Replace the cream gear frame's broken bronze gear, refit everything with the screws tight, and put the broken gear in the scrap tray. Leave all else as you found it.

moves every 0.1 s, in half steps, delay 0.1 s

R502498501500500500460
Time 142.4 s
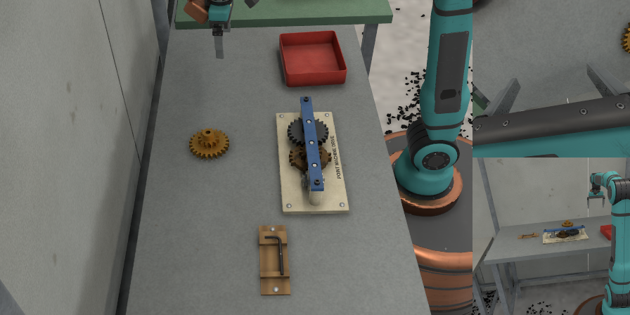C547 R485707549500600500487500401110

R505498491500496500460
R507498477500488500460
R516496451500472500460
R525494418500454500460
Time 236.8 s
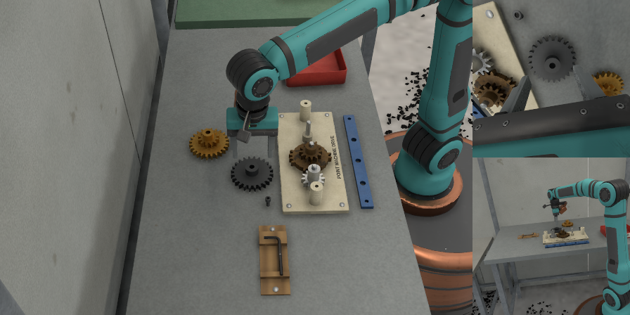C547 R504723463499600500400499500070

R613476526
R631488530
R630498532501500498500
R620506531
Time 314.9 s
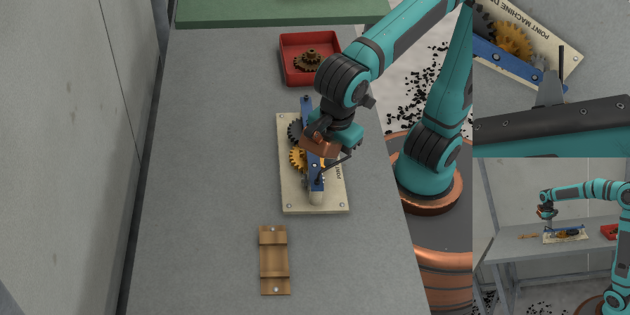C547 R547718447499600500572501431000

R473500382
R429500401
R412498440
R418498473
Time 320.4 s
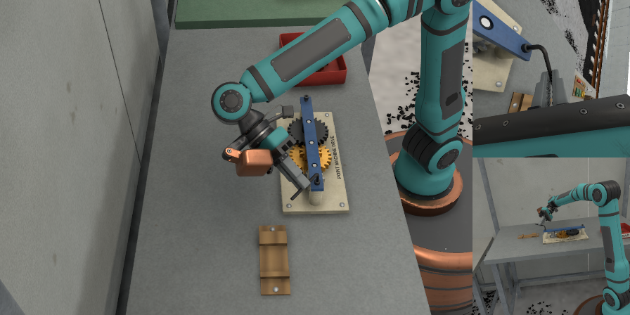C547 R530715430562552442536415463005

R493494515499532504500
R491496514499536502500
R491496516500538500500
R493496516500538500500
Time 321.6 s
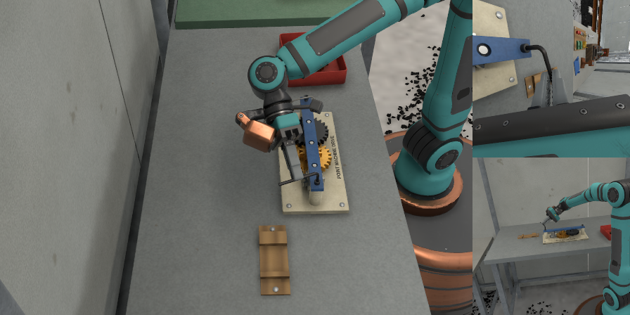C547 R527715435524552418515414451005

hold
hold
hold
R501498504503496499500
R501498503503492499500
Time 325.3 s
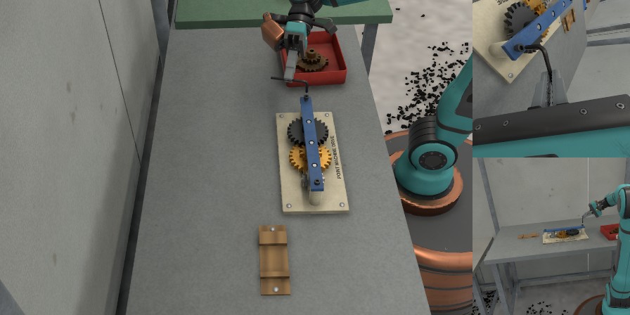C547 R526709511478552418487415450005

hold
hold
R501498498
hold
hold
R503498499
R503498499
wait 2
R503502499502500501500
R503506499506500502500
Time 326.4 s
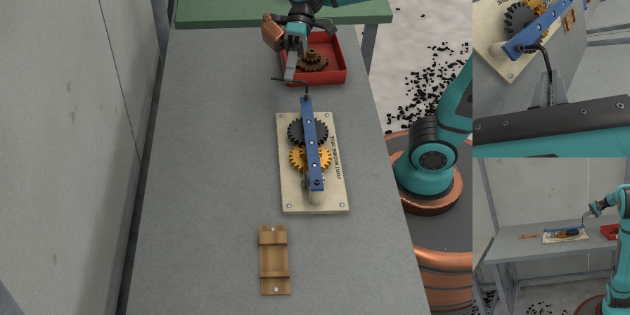C547 R526710511478552418487415450005

R503508499
R503510499
R503508499
R501508498
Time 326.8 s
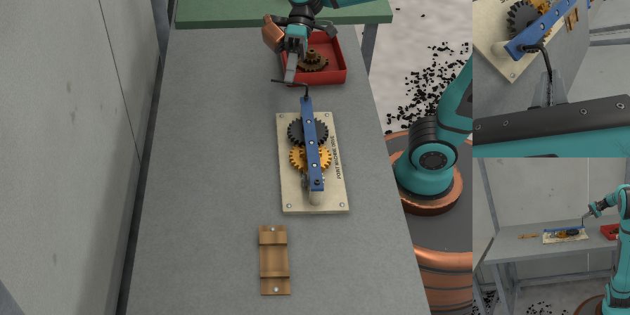C547 R526711511478554419487416447005

R501504496499494502500
R504502495499488502500
R503500497500488500500
R500502500
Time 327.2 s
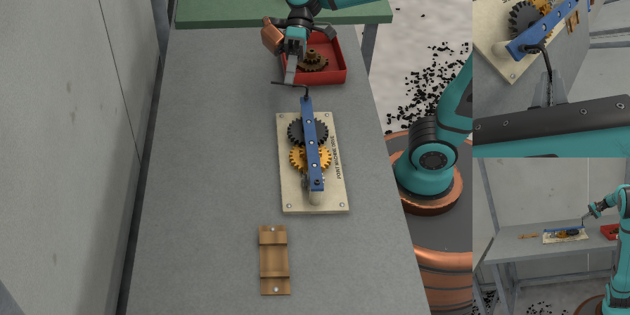C547 R526712510480554418490416447005

R499502502502502501500
R498500506502512501500
R502500507501520503500
R504500506501522503500
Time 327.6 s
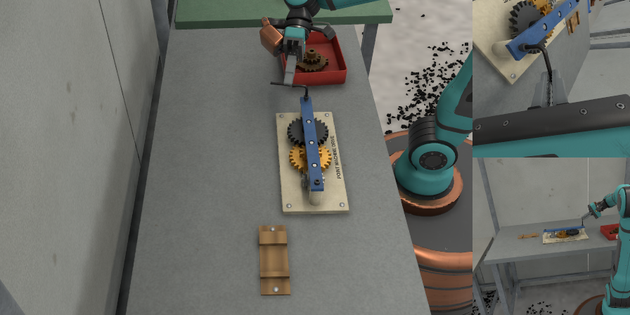C547 R526712511479554418488416447005

R505500504
R506500502500504500500
R503502499501494498500
R501502496501488498500
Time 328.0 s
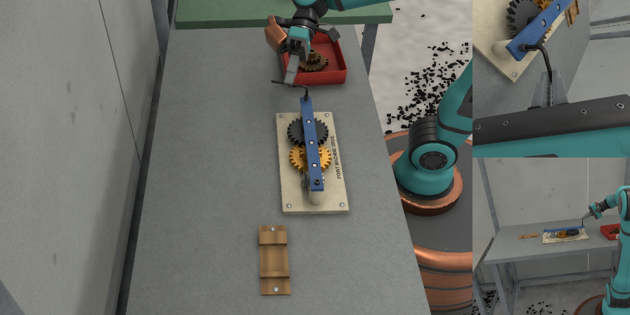C547 R526713511472554420485416448005

R501502496500488500500
hold
hold
hold
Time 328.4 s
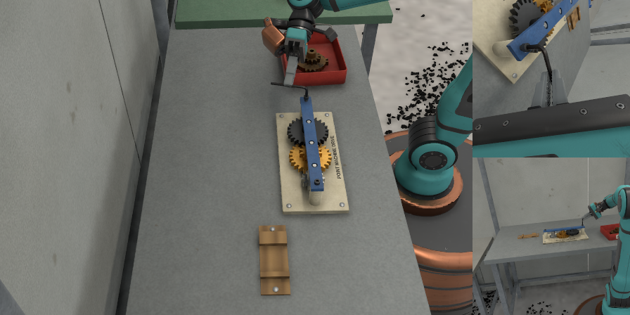C547 R526713511477554419488416448005

hold
R502498501501500498510
R502498501501500498509
hold
hold
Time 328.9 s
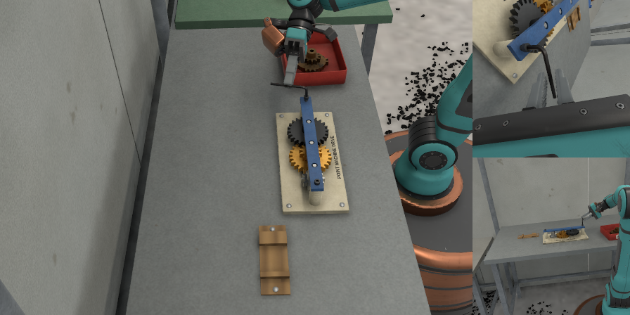C547 R526713511477554419487416447014

R503496503
R504494506
R505486510504500499500
R506476515511500497500
R503468511525498494500
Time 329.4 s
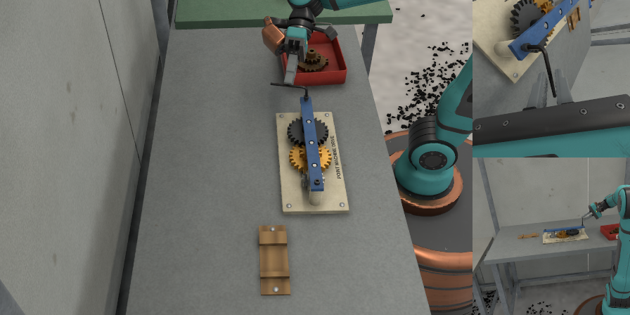C547 R526713512478554419487416447014

R499466502544498489500
R494472485559498486500
R492484468571500483500
R493502458576500481500
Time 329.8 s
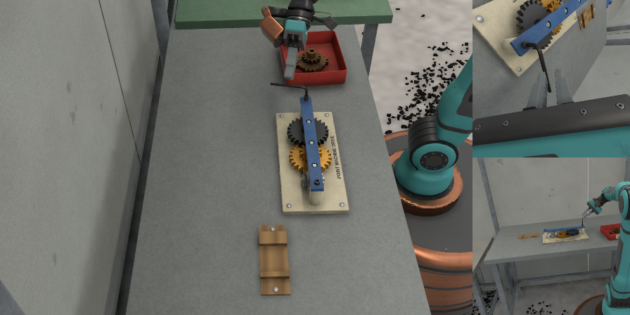C547 R526708512483574435483433428014

R497518453578500479500
R500532460576500481500
R502540473573500482500
R502540486562500484500
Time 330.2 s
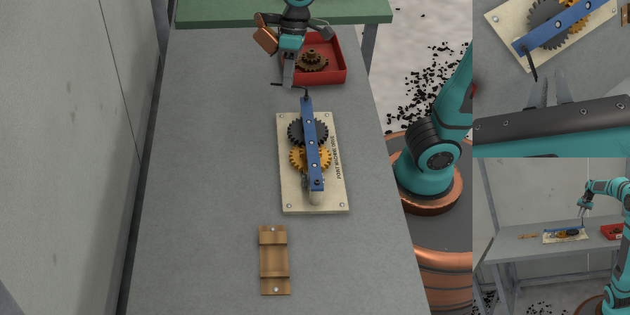C547 R525710505492594468477467408014

R502532494548500488500
R501522498530500493500
R502510501516500497500
hold
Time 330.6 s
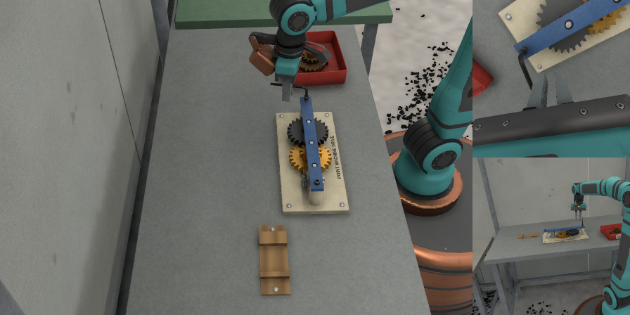C547 R525717503499600499476498403014

hold
hold
R499498523500500500486
R499500548
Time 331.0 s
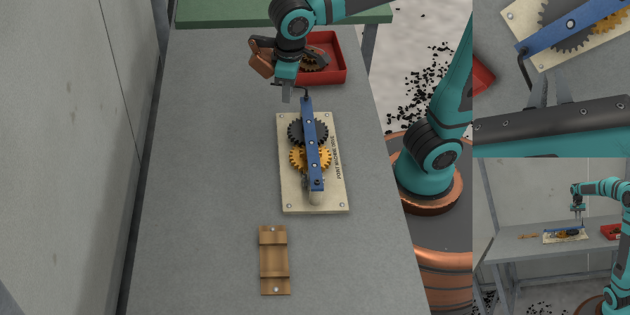C547 R525717504499600500476500403009

R517500583
R545498601
R585498589500500500500
R612498556
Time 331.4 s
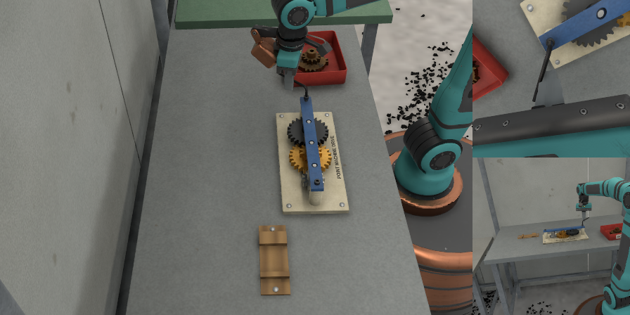C547 R528717516500600500476500403000

R624498500
R614498449
R575500405
R530500382
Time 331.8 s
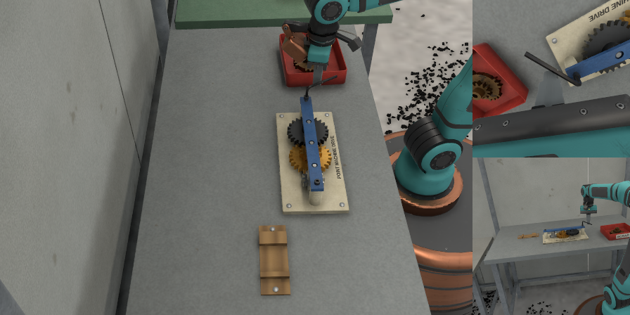C547 R547717516499600500476500403000

R471500381
R425500400
R392500446
R377500496
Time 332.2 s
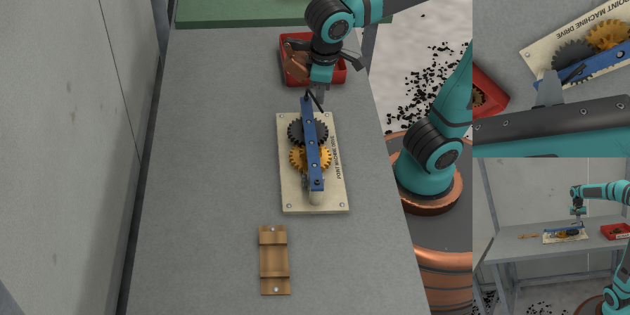C547 R540717497500600501476501403000

R394498554
R424498597
R480498620
R532498622
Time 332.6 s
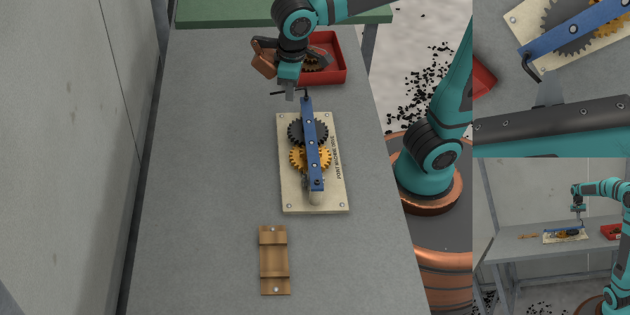C547 R526717506500600500476500403000

R583498594
R615498554
R623498496
R612498446
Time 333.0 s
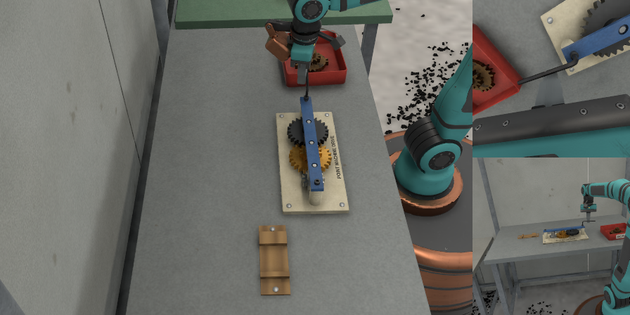C547 R541717520500600500476500403000

R573500404
R526500380
R469500383
R422500403
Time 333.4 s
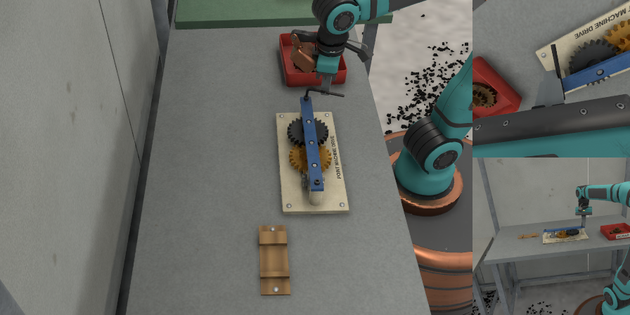C547 R549718506499600501476500403000

R390500451
R378500500
R397498559
R430498599
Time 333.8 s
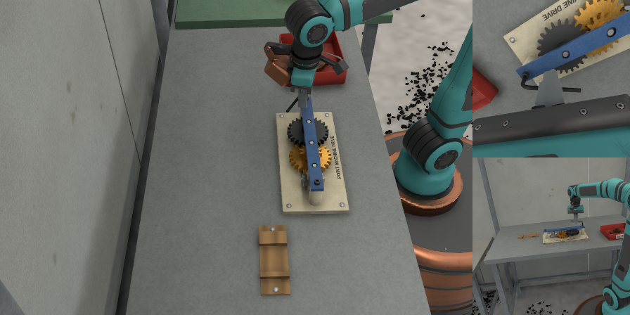C547 R532718498500600500476500403000

R486498622
R536498621
R586496591
R617498549
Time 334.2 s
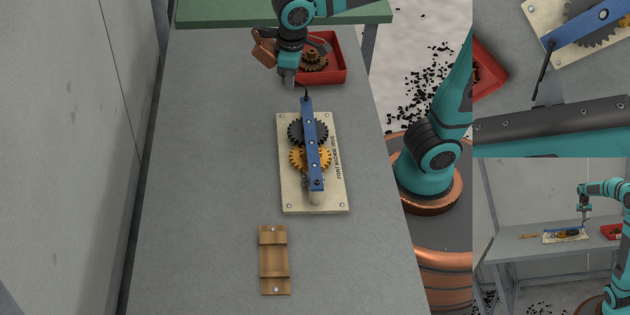C547 R531718518500600499476499403000

R623498490
R610500441
R568500400
R522500381
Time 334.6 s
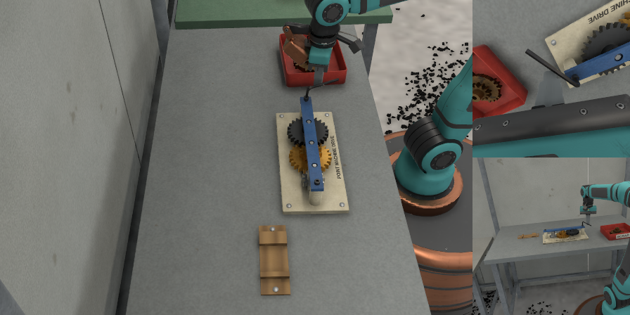C547 R548718515499600500476500403000

R464498385
R419498406
R388500455
R379500505
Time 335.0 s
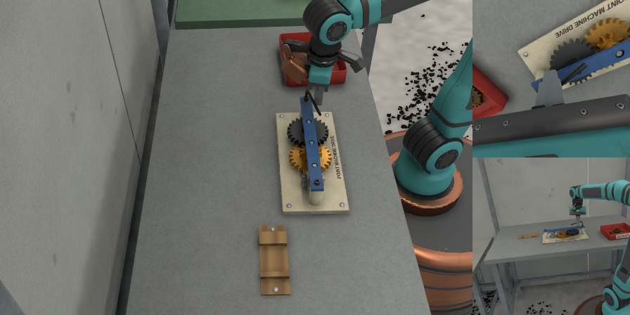C547 R542718498500600501476501403000

R400500562
R433498602
R489498623
R539498620
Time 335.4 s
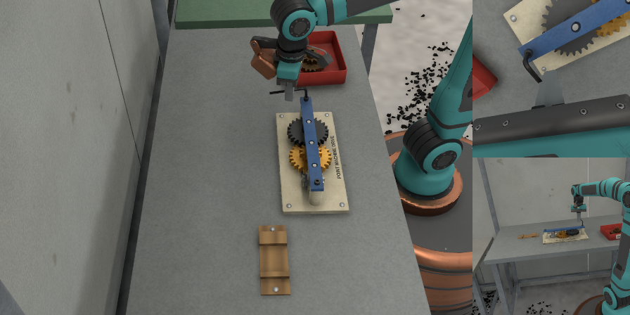C547 R526718507500600500476500403000

R589498588
R620498545
R625498486
R609498437
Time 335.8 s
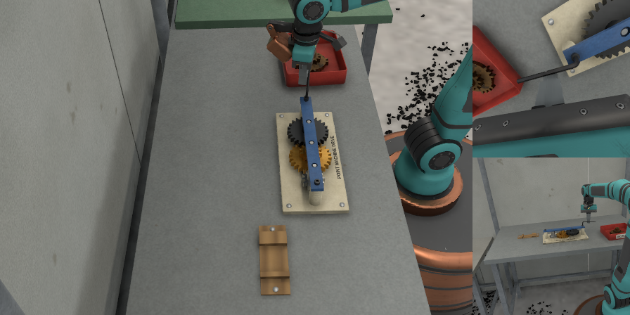C547 R542718520500600500476500403000

R565500397
R516500379
R459500386
R413500411
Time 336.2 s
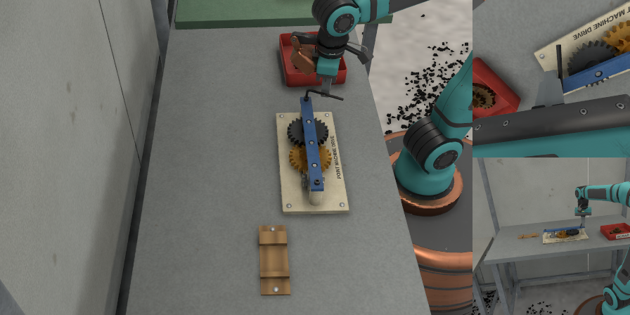C547 R549718505499600501476500403000

R387500461
R379500511
R402498567
R437498603
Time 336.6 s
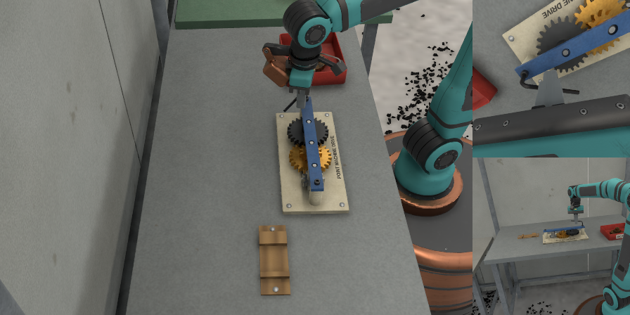C547 R531719499500600500476500403000

R494498622
R544498617
R592496585
R621498542
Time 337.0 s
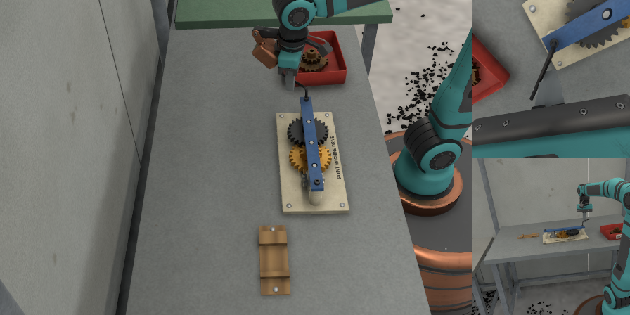C547 R532719519500600499476499403000

R624498481
R606500434
R561500396
R512500378
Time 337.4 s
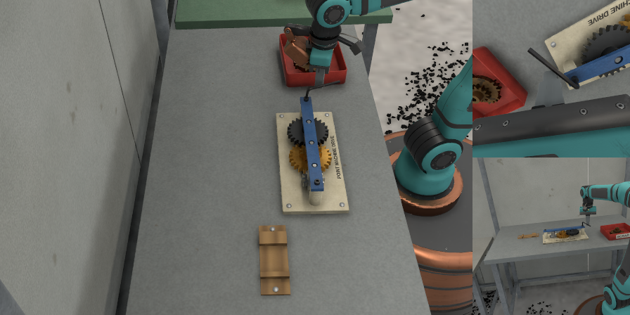C547 R548719514499600500476500403000

R455500386
R411500412
R385500465
R381498512
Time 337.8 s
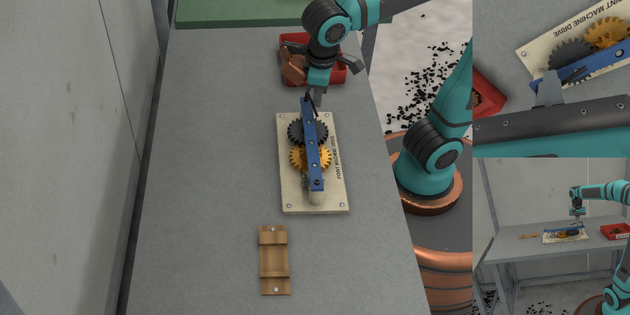C547 R538719497500600501476501403000

R405498547
R436498559
R468498546
hold
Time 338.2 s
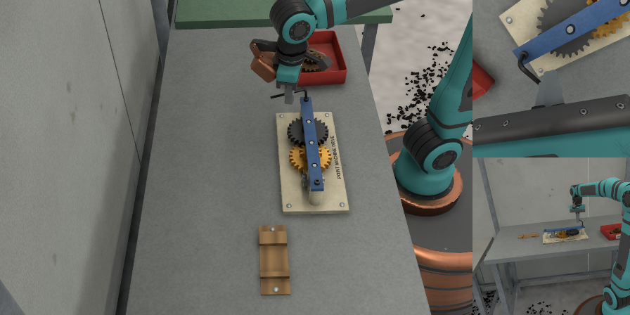C547 R525719505500600500476500403000

hold
hold
R501498503
hold
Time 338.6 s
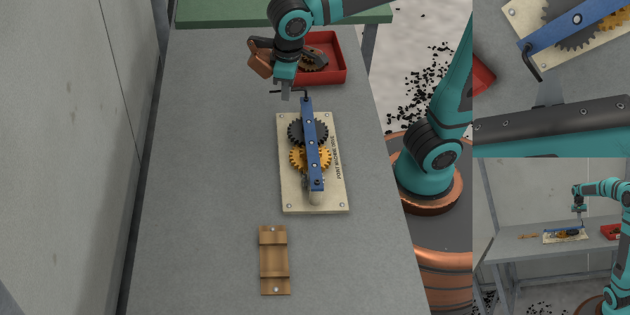C547 R525719506500600500476500403000

hold
hold
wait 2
R503494497
R506490489
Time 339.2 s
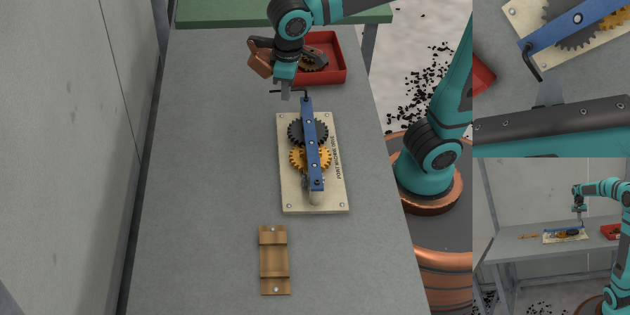C547 R525719506500600500476500403000

R507478484498500499500
R511466480496500501500
R509454486485498501500
R508450496470496503500
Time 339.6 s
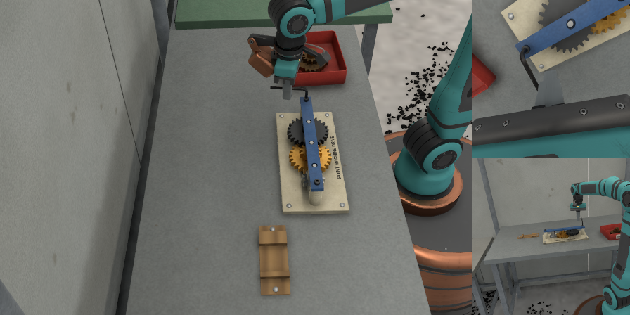C547 R525715503500600499476499403000

R503456511451492503500
R500466525436490504500
R498478537425488505500
R498484546420488507500
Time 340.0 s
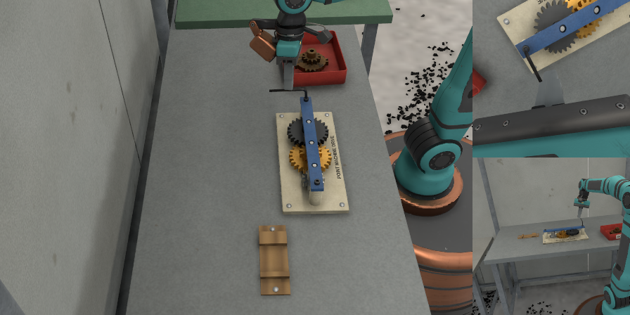C547 R526709505499596472480472406000

R498494546418488507500
R498504539418490507500
R498516527422490506500
R499524516429490506500
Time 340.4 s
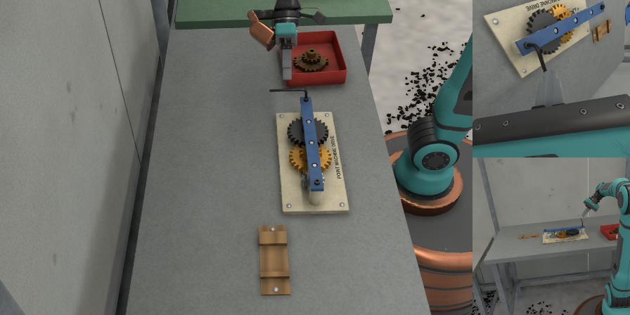C547 R525709512500570428488429431000

R499524508444492505500
R501518504461494504500
R502510501478498503500
hold
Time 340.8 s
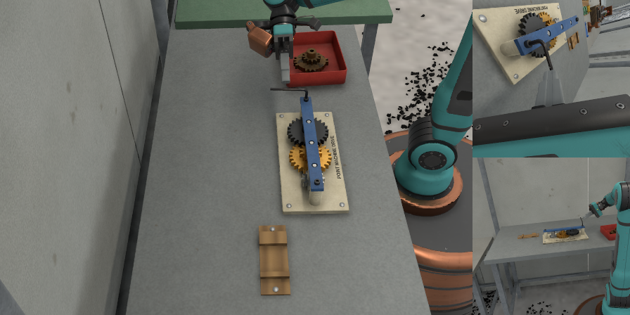C547 R525713514501549413493413451000

hold
R502498501
hold
hold
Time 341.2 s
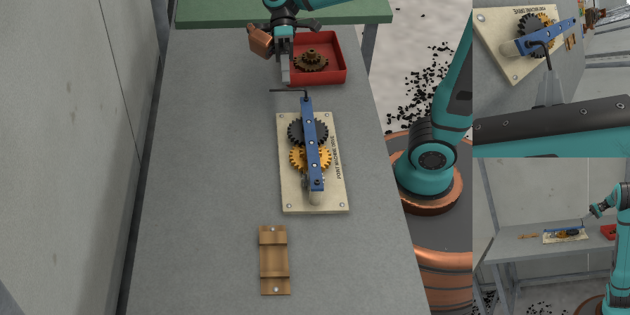C547 R525713513501547412493412453000

hold
hold
hold
hold
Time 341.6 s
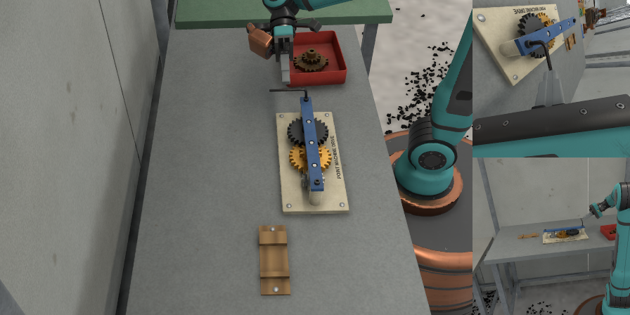C547 R525713514501547412493412453000

hold
hold
hold
hold
